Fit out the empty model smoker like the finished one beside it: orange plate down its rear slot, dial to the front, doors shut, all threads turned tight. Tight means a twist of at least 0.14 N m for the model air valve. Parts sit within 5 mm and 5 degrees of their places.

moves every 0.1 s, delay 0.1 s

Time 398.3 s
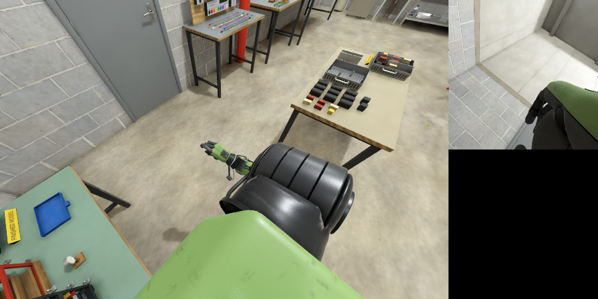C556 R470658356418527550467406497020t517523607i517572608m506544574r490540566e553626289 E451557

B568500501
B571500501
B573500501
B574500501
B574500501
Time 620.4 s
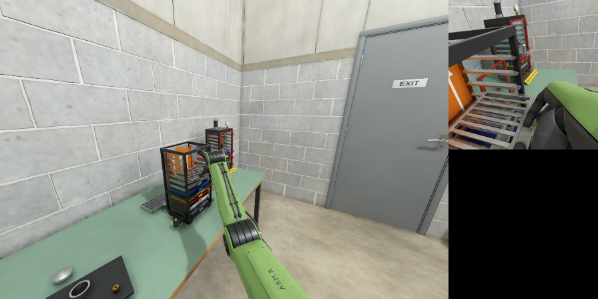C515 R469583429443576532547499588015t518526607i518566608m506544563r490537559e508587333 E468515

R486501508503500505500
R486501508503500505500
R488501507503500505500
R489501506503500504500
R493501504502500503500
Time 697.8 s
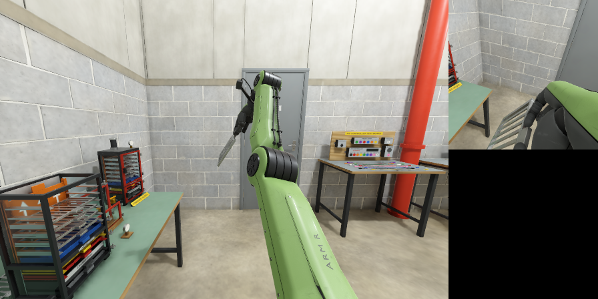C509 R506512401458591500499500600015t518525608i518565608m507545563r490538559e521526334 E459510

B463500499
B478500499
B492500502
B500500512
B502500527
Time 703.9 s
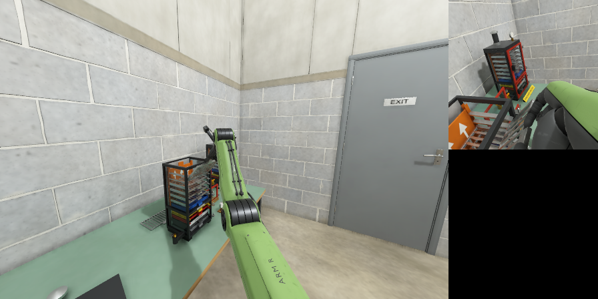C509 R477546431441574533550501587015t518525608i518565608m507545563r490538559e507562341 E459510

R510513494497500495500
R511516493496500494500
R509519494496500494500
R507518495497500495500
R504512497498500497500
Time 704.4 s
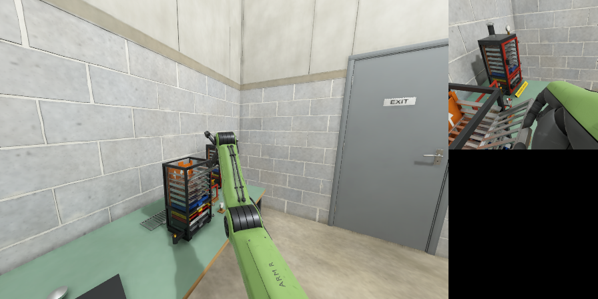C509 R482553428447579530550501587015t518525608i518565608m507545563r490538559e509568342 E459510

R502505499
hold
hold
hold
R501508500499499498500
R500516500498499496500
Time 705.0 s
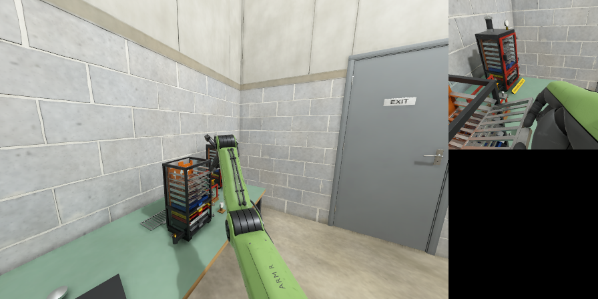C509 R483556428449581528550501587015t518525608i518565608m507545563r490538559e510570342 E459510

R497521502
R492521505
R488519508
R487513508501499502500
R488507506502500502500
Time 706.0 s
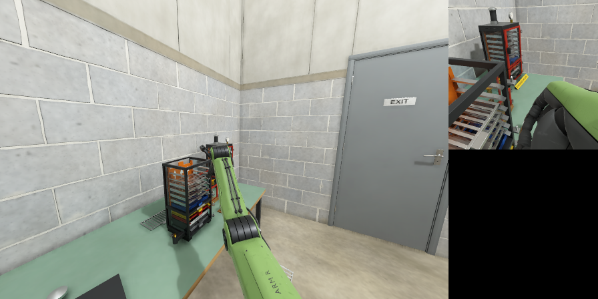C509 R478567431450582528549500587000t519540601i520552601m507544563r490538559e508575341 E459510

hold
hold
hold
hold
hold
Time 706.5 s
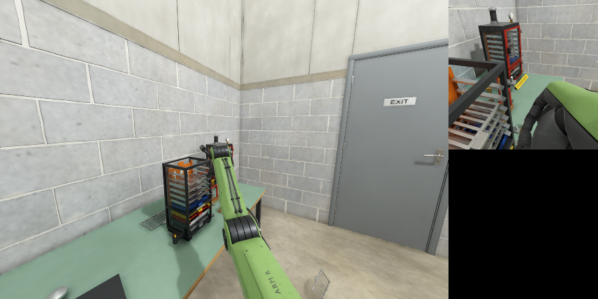C509 R478567431450582528549500587000t519540601i520552601m507544563r490538559e508575341 E459510

hold
hold
hold
hold
hold
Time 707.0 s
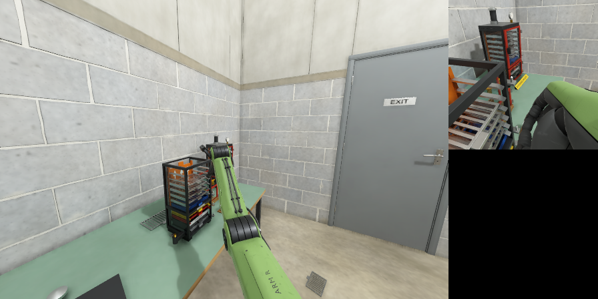C509 R478567431450582528549500587000t519540601i520552601m507544563r490538559e508575341 E459510

E496503
E476522
E445552
E412584
E390605
E388607
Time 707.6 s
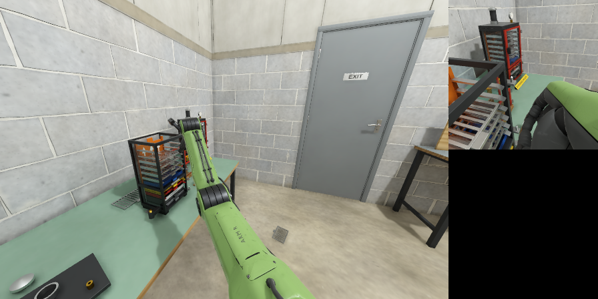C521 R433562421445582516528500596000t519540601i520552601m507544563r490538559e482570341 E446522

E407588
E441556
hold
hold
hold
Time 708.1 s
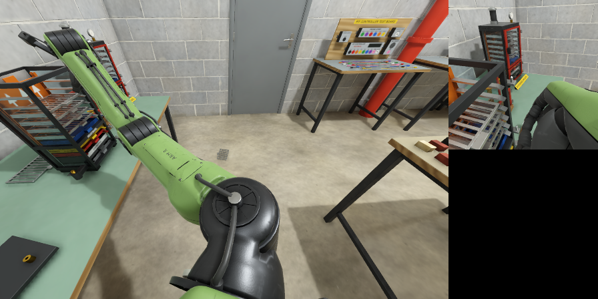C542 R365554386443582495491500600000t519540601i520552601m507544563r490538559e441562329 E424543

hold
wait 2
R501512502499501498500t499491505i498511506m500499511r500503507
R503527505499502496500t498483505i497517506
R506544509498503494500t497479505i497520506
R509554512497504492500t497485502i498516502
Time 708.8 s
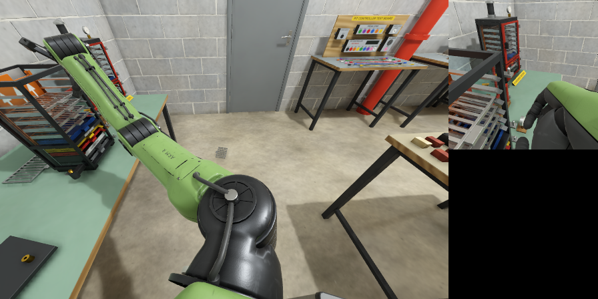C543 R365561386446584494491501600011t517528606i518565607m507543573r490540565e441564329 E424543

R512561513497505491500t499492500r500500501
R515563512497505491500
R518564511498505490500
R521562511498504490500
R525561510498505490500
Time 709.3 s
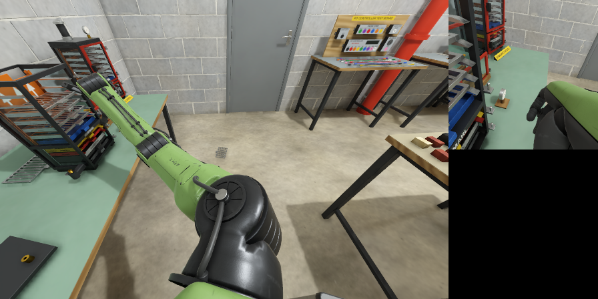C543 R373592392460591494500507600029t516517607i516577608m507543574r490540566e446578331 E424543

R527560509498505490500
R529559508498505490500
R531558508498505490500
R534556508499505490500
R537555507499504490500
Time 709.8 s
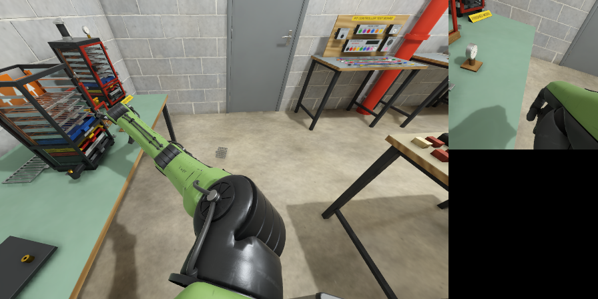C543 R388623397475597493510510599029t516517607i516577608m507543574r490540566e455590332 E424543

R540553507499504490500
R542551506499505490500
R544549505499504490500
R546548504500504490500
R548545504500504490500
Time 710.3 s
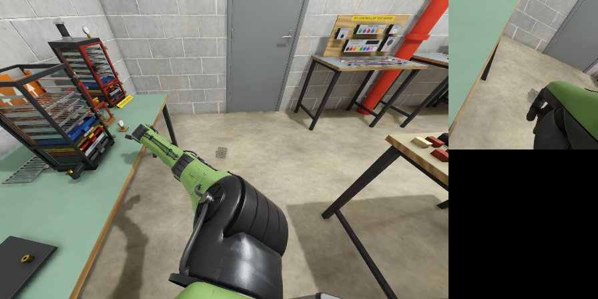C543 R409650400492599493519509598029t516517607i516577608m507543574r490540566e466601333 E424543

R551543504500504490500
R552540503500504489500
R554539503500504489500
R555536502500504489500
R557534502501504489500
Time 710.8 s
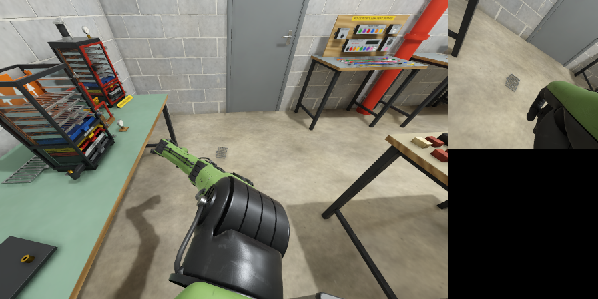C543 R436671402510599493527504596029t516517607i516577608m507543574r490540566e479609333 E424543

R559530502501503489500
R560527502501503489500
R561525501501503489500
R563522500501503489500
R564519500502503489500
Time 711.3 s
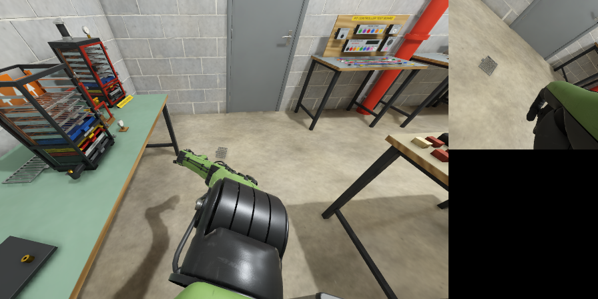C543 R467686403528596493533497594029t516517607i516577608m507543574r490540566e493613333 E424543

R564516500502503489500
R565513500502502489500
R565509500501502488500
R563506500501502489500
R558503500502502490500
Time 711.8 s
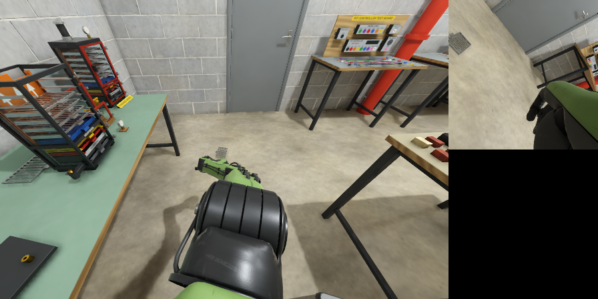C543 R501693404546588494535488593029t516517607i516577608m507543574r490540566e508614332 E424543

R547500500502501492500
R533499500501501494500
R517499500
hold
hold
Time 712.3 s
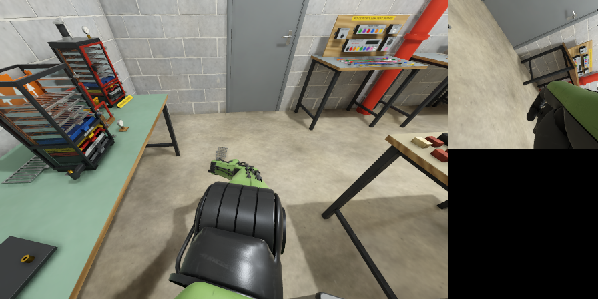C543 R520693404555583495535482592029t516517607i516577608m507543574r490540566e516613332 E424543

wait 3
B500500495
B500500487
B500500477
R501500499 B500500467
B500500458
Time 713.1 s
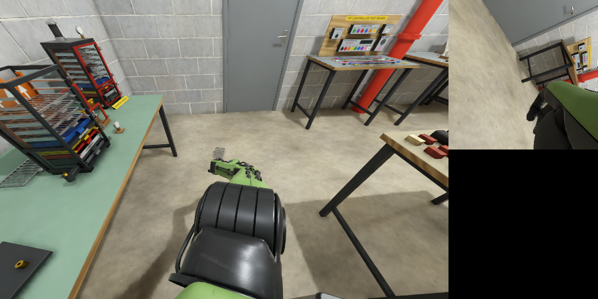C543 R519693404555583495535482592029t516517607i516577608m507543574r490540566e516613332 E424543

R501500500500500500500 B500500449
R501500500 B500500442
B500500435
R501500500 B500500429
B500500423
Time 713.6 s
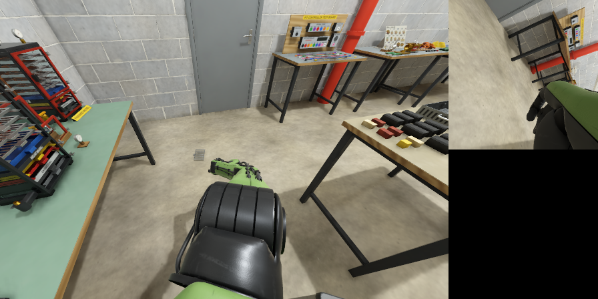C543 R520693404555583495535482592029t516517607i516577608m507543574r490540566e516613332 E424543

B500500419
B500500416
B500500414
R501499499 B500500413
B500500413
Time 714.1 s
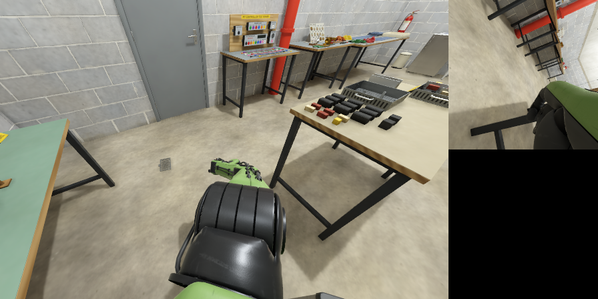C543 R520693404555583495535482592029t516517607i516577608m507543574r490540566e516613332 E424543

B500500414
B500500417
B500500421
B500500426
B500500431
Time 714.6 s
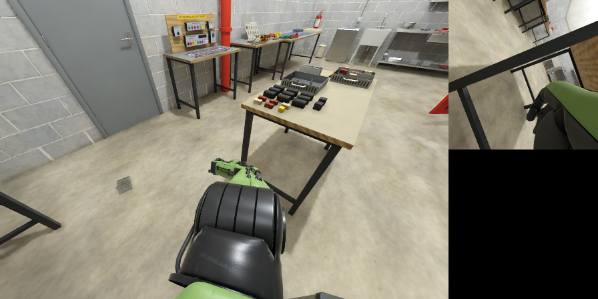C543 R520693404556583495535482592029t516517607i516577608m507543574r490540566e517613332 E424543

R499499500 B500500437
B500500445
B500500453
B500500462
R499499500 B500500471
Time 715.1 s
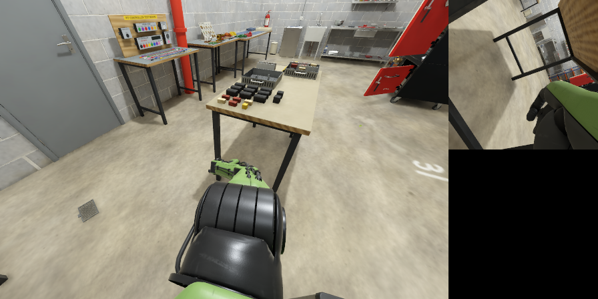C543 R520693404555583495535482592029t516517607i516577608m507543574r490540566e516613332 E424543

B500500481
B500500490
R499499499
hold
hold
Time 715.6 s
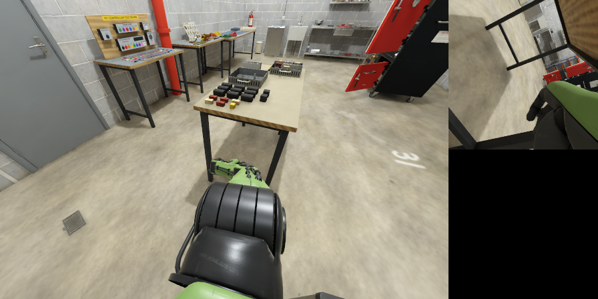C543 R519693404555583495535482592029t516517607i516577608m507543574r490540566e516613332 E424543

R500500500
hold
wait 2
B502500500
B507500500
B513500500
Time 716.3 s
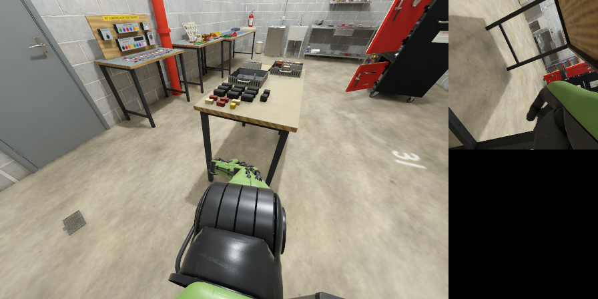C543 R519693404555583495535482592029t516517607i516577608m507543574r490540566e516613332 E424543

B520500500
B526500500
B532500500
B538500500
B544500500
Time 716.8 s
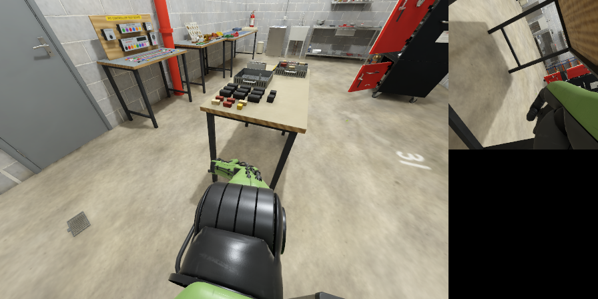C543 R519693404555583495535482592029t516517607i516577608m507543574r490540566e518613331 E424543

B549500500
B554500500
B558500500
B562500501
B566500501
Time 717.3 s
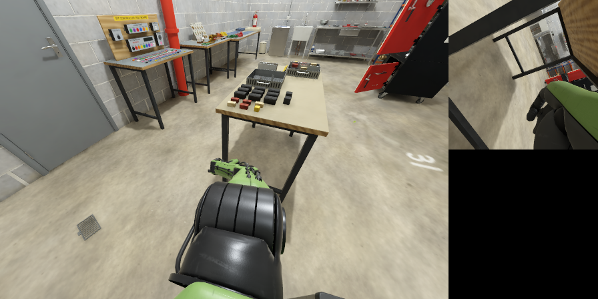C543 R519693404555583495535482592029t516517607i516577608m507543574r490540566e519613331 E424543

B570500501
B573500500
B575500500
B576500500
B577500500
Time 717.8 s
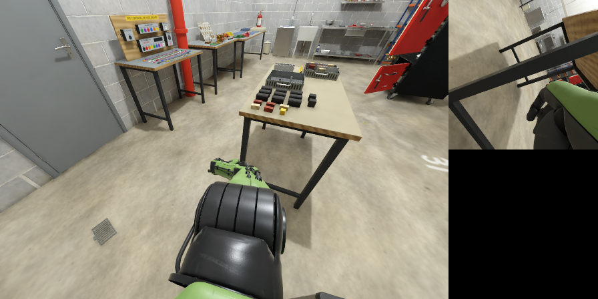C543 R519693404555583495535482592029t516517607i516577608m507543574r490540566e520613331 E424543

B578500500
B579500500
B578500501
B577500501
B575500501
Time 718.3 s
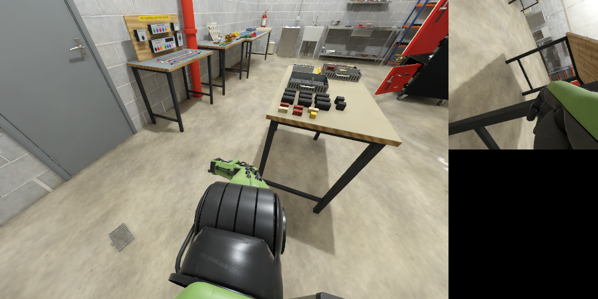C543 R519693404555583495535482592029t516517607i516577608m507543574r490540566e520613331 E424543

B573500500
B571500500
B568500500
B565500500
B560500500
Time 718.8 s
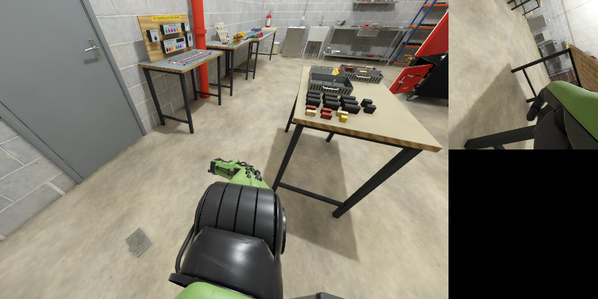C543 R520693404555583495535482592029t516517607i516577608m507543574r490540566e520613331 E424543

B556500500
B551500501
B546500501
B540500500
B534500500
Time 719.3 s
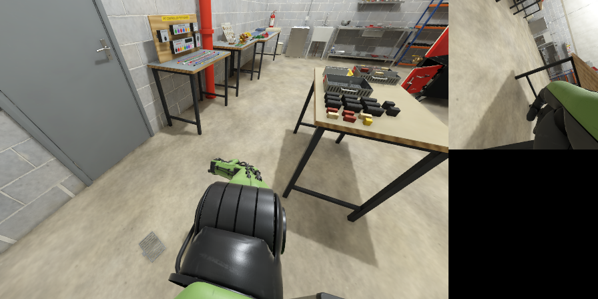C543 R520693404555583495535482592029t516517607i516577608m507543574r490540566e519613331 E424543

B529500500
B523500500
B516500500
B509500500
hold
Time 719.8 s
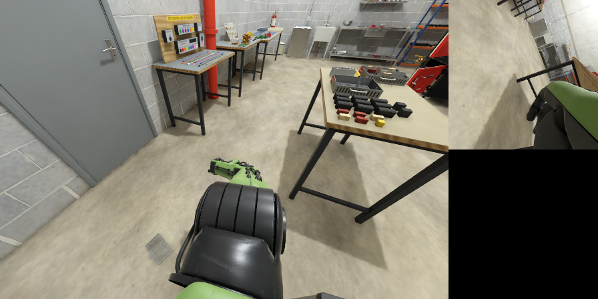C543 R520693404556583495535482592029t516517607i516577608m507543574r490540566e517613332 E424543

hold
hold
hold
hold
B500500503
B500500510
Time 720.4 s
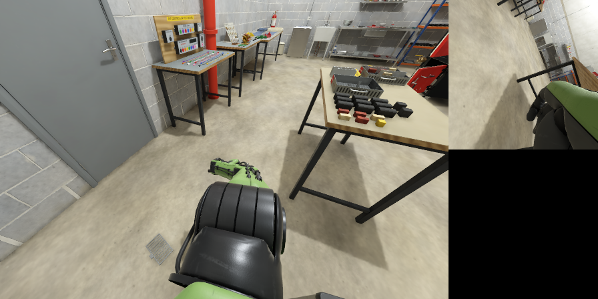C543 R519693404555583495535482592029t516517607i516577608m507543574r490540566e516613332 E424543

B500500519
B500500529
R499499500 B500500538
B500500547
R498499500 B500500555
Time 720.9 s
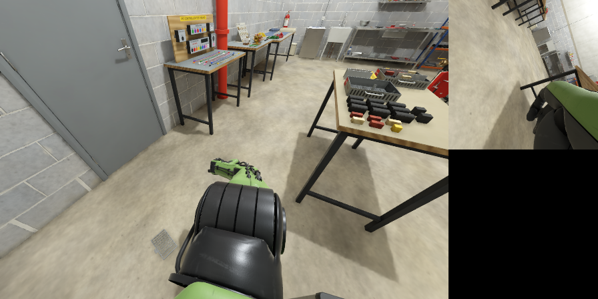C543 R519693404555583495535482592029t516517607i516577608m507543574r490540566e516613332 E424543

B500500562
B500500568
B500500573
B500500578
B500500582
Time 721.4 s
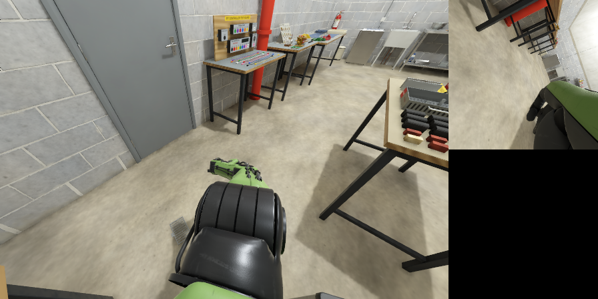C543 R519693404555583495535482592029t516517607i516577608m507543574r490540566e516613332 E424543

R499500499 B500500585
B500500587
B500500588
B500500587
B500500586
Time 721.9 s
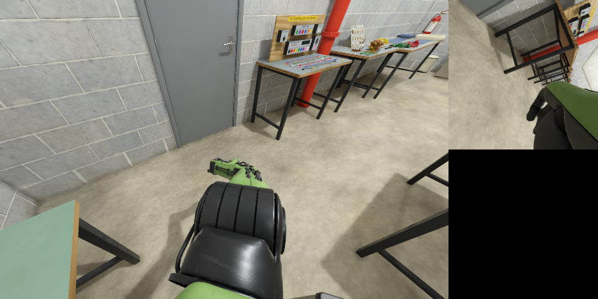C543 R519693404555583495535482592029t516517607i516577608m507543574r490540566e516613332 E424543

B500500583
B500500580
B500500575
B500500570
R501500500 B500500563
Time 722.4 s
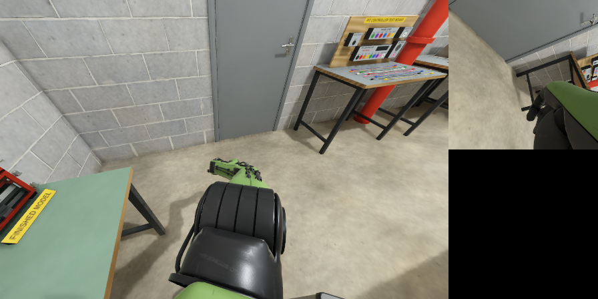C543 R519693404555583495535482592029t516517607i516577608m507543574r490540566e516613332 E424543

B500500557
B500500549
B500500541
B500500531
R501500500 B500500522
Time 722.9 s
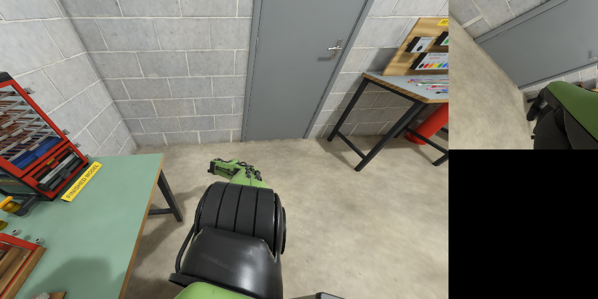C543 R519693404555583495535482592029t516517607i516577608m507543574r490540566e516613332 E424543

B500500513
R502500501
hold
R500500500
hold
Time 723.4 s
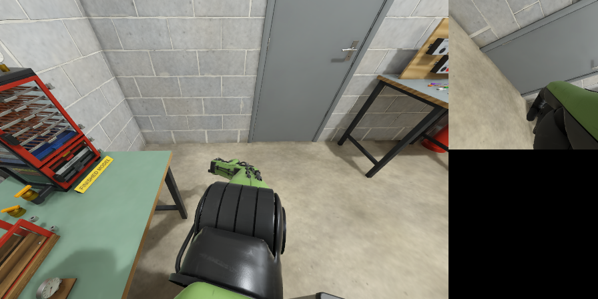C543 R520693404555583495535482592029t516517607i516577608m507543574r490540566e516613332 E424543

hold
hold
R503505494498499499500
R507511488497497498500
R511517480495496497500
R514520476493495497500
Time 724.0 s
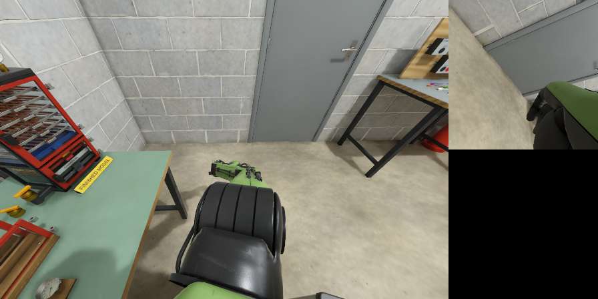C543 R521696401557582494533484593029t516517607i516577608m507543574r490540566e517614331 E424543

R515521474492495497500
R515519475493495497500
R513514480494496497500
R509510486496498498500
R504506492498499499500
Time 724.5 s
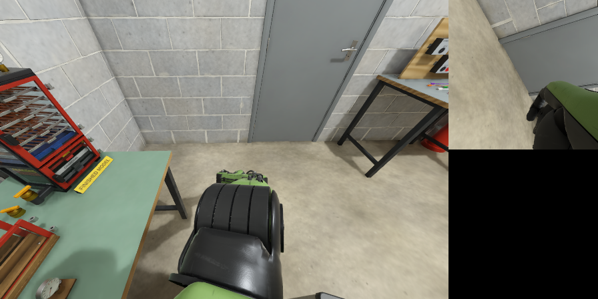C543 R528704389562578489524494597029t516517607i516577608m507543574r490540566e524617325 E424543

hold
R500500499
R500500500500500500500
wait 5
R499500501
hold
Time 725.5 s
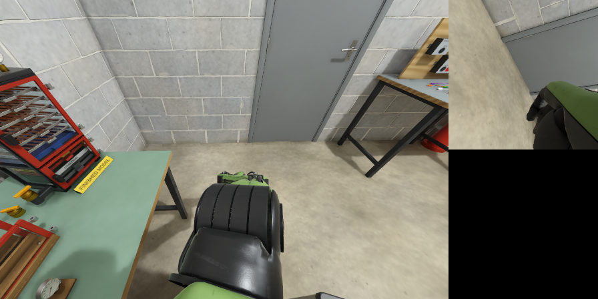C543 R529706387562577489524495597029t516517607i516577608m507543574r490540566e525618324 E424543

R500500500
hold
hold
R499500503500500501500
R499501506500499502500
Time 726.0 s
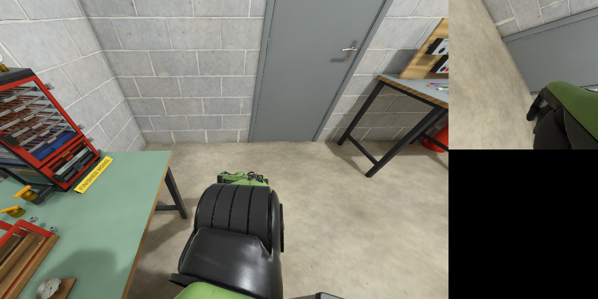C543 R529706388562577489524495597029t516517607i516577608m507543574r490540566e525618324 E424543

hold
hold
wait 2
R500501500
R500504500e500505500
R500508500e500509500
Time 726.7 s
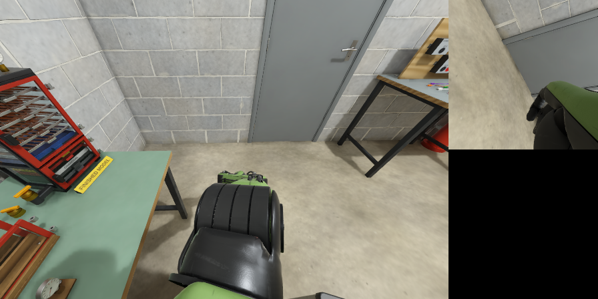C543 R529706389561578489523495597029t516517607i516577608m507543574r490540566e524618325 E424543

R500512500e501513500
R500516500e501517500
R499519500e501520500
R499522500e499522500
R500524500e498523500
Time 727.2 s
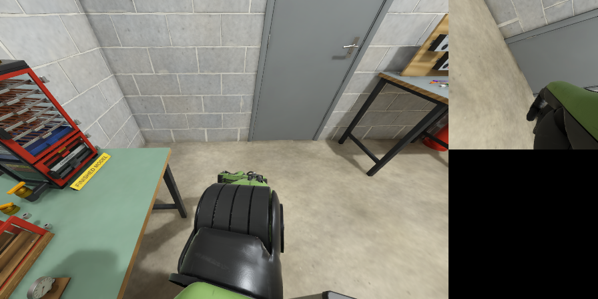C543 R529706389561578489523495597029t516517607i516577608m507543574r490540566e524618325 E424543

R500528500e496525499
R500528500e497525499
R499526500e498524500
R500524500501500499500e500523500
R500523500e501523500
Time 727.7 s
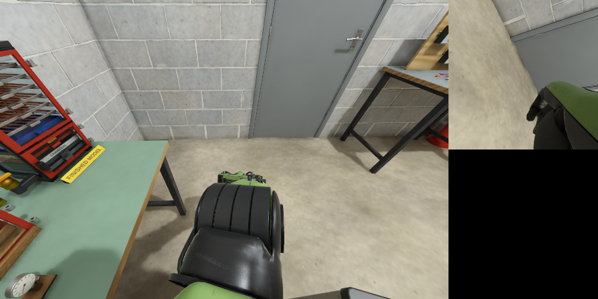C543 R529707389560579488524496597029t516517607i516577608m507543574r490540566e522618325 E424543

R500524500e500523500
R500525500e500524500
R499525500e500524500
R499524500e500523500
R499524500e500523500
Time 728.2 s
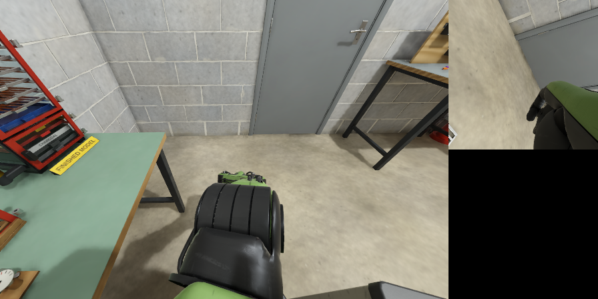C543 R529707389561579488524496597029t516517607i516577608m507543574r490540566e523618325 E424543

R500525500e500523500
R500525500e499524500
R500525500e499524500
R500525500e499524500
R500526500e499524500
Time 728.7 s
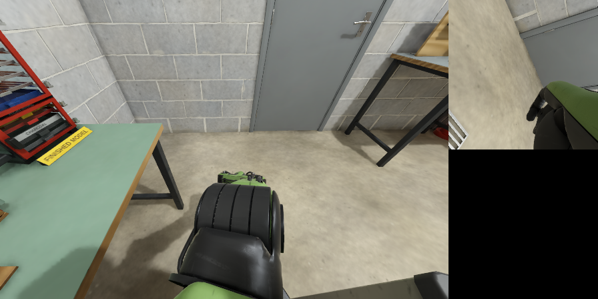C543 R529707389561579488524496597029t516517607i516577608m507543574r490540566e523618325 E424543

R499524500e500523500
R499524500e500523500
R500524500e500523500
R500525500e500524500
R500525500e500524500
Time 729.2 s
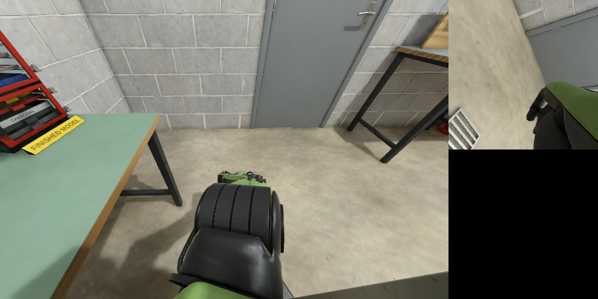C543 R529707389561579488524496597029t516517607i516577608m507543574r490540566e523618325 E424543

R500524500e500523500
R500525500e499524500
R500525501e499524500
R499525500e499524500
R499525500e500524500
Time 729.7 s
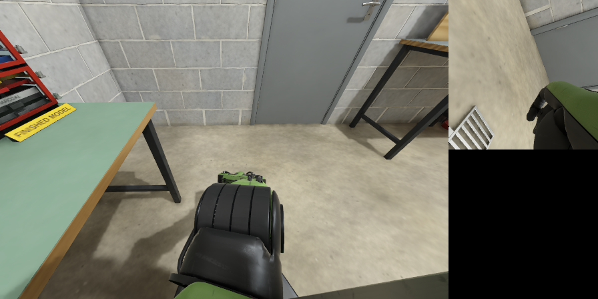C543 R529707389560579488524496597029t516517607i516577608m507543574r490540566e522618325 E424543

R500525500e500524500
R500524500e500523500
R500524500e501523500
R500524500e500523500
R500524500e500523500
